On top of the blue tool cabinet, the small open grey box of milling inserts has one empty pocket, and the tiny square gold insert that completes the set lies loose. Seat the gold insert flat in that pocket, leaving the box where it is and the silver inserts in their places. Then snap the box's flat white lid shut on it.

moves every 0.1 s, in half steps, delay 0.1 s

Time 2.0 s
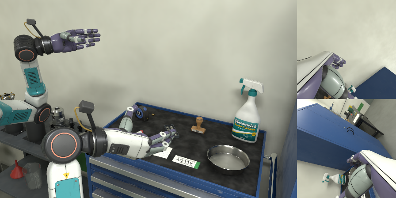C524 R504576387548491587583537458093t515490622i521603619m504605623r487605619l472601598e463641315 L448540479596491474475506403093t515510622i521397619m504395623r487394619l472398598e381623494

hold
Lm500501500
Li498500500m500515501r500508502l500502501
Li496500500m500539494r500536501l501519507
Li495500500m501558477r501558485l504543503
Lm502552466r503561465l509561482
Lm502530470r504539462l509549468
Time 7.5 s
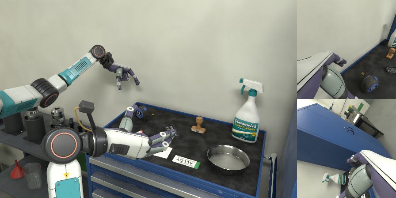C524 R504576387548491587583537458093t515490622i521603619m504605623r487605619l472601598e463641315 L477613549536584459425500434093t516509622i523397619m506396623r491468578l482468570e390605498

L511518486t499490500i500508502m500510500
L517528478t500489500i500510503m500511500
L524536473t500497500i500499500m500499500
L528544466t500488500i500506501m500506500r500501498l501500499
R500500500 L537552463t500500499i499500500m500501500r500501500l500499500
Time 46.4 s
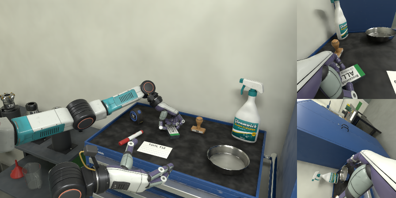C524 R504601387548491587583537458093t515490622i521603619m504605623r487605619l472601598e444677363 L528648498506588453401500487019t517479605i517425605m507465584r492469575l483469566e434617475

L498484499
L498488499l500499502
Lm500500501
hold
hold
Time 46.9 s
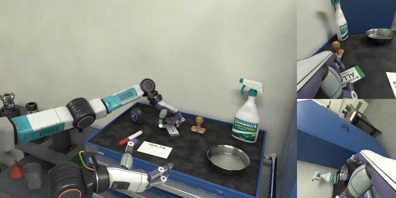C524 R504601387548491587583537458093t515490622i521603619m504605623r487605619l472602598e444677363 L528646498506588453401500487020t517479605i517425605m507464587r491468578l482468570e434616475

L500498500502498501500t500498499i500502500
L500498500502494501500t500495499i500505500l500499501
L498500499502492501500i500505500
L498500499503492500500t500496500i500505500
L498498499503492500500t500497500i500504500
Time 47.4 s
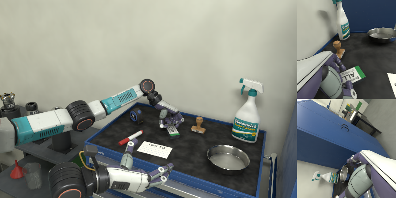C524 R504601387548491587583537458093t515490622i521603619m504605623r487605619l472601598e444677363 L528645498508589455402500482013t517475604i517430605m507464587r491468578l482468570e432621477

L498500499502494501500
L498506499i500501500
L498514499t500499499i501504499m500500499r500501499l501500500
L500516500t500501500i500501500m499500500r500501500l501500501
L500516500t500500499i500501500
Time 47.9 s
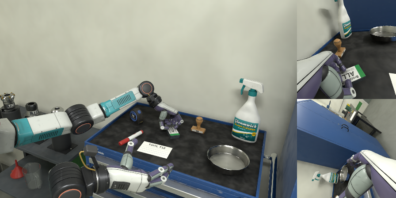C524 R504601387548491587583537458093t515490622i521603619m504605623r487605619l472601598e444677363 L528648498509589455402500479008t517472604i518434605m507464586r491469578l482468570e431625478

L498522499t500499500i499498501l500500501
L498532499r500500499
R500500500 L497538500t500499501i499497502
L497544500
L500544500
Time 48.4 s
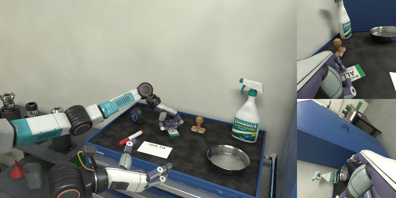C524 R504600387548491587583537458093t515490622i521603619m504605623r487605619l472601598e444677363 L528648498512589456402502479008t518471602i518433603m506464587r491469579l482468570e430626478

Lt499498501i499501501m501500499r500500498l501500499
Lt500495500i500504500m501502496r500501496l501501497
Lt500494500i500506500l502501496
Lt499494500i500506500m500502496r500501496l502501496
L500532500i500504501m500502496r500501496l502500496
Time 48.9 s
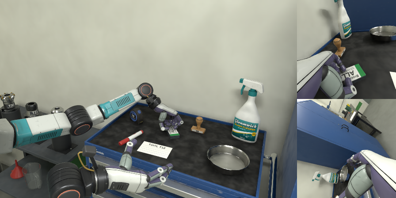C524 R504600387548491587583537458093t515490622i521603619m504605623r487605619l472601598e444677363 L528649498511589456402502479003t520470601i519437601m507466583r491470575l483469566e430626478

L499524502t498496502m500502496r500501496l501500496
L500516500t498498502i499499503m500501496r500501496l501501496
L500508500t498501502i499497503m500501496r500501496l501500497
L500502500t498503502i499496503m500500497r500501496l500500499
L500496500i499495503m500499499r500500498l500499502
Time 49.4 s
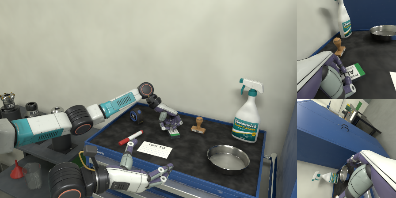C524 R504601387548491587583537458093t515490622i521603619m504605623r487605619l472601598e444677363 L528648498509589456402500479000t519468602i519439602m507468577r491471570l484469561e431625478

L500492500t498503501m500499502r500499500l500499504
L501488498t499502501i499496502m500498504r500499502l500499505
L500490497t499502501i499497501m499498508r500498506l499499507
L498494499t500502501m499498507r500498506
Li500499500m500498506r500499503l499499506
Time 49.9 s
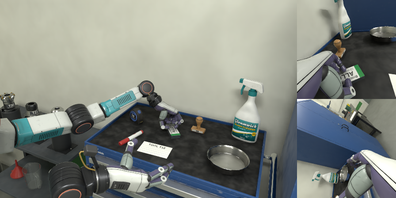C524 R504600387548491587583537458093t515490622i521603619m504605623r487605619l472601598e444677363 L528647498509589455402500479007t517471604i518433605m506465584r492469576l482468567e431624478

Lr500500502l500499502
L500498500m500499502r500500501l500499502
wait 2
Lt500502500i500498500
Lt499505500i499495500
Lt499507501i499493500
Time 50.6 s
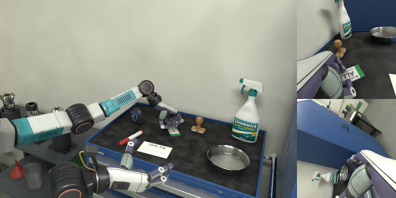C524 R504601387548491587583537458093t515490622i521603619m504605623r487605619l472601598e444677363 L528646498509589455402500479010t518473604i518432605m506464587r492469578l482467570e431624477

Li499494500
hold
hold
hold
L502508501
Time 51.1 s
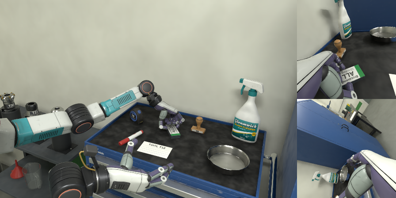C524 R504601387548491587583537458093t515490622i521603619m504605623r487605619l472601598e444677363 L528646498509589455402500479020t517479605i517425605m506464587r492469578l482467570e431624477

L503514502
L503508500
hold
L499504502
hold
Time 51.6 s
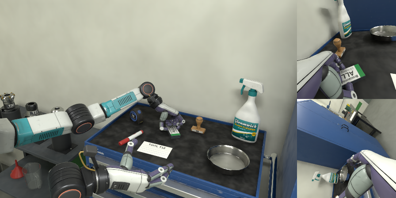C524 R504601387548491587583537458093t515490622i521603619m504605623r487605619l472601598e444677363 L529648498509589455402500479019t517479605i517425605m506464587r492469578l482467570e432624477

L499502502t500499499i500501500
Lt500496499i500504501
Lt500495499
L500502497i500504500
Lt500501500i500505500
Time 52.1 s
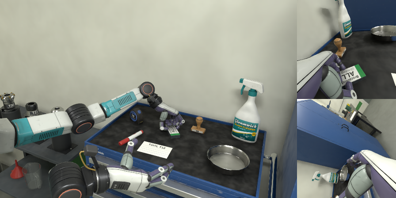C524 R504601387548491587583537458093t515490622i521603619m504605623r487605619l472601598e444677363 L529648498510589456402500479016t517477605i517427605m506464587r492469578l482467570e432623477

hold
Li500502500
Lt500496499i500501499m500500499r500500499l501500500
Lt500494498i500503498m500502496r500501496l501501497
L500500500
L500498500m500502496r500501496l501501496
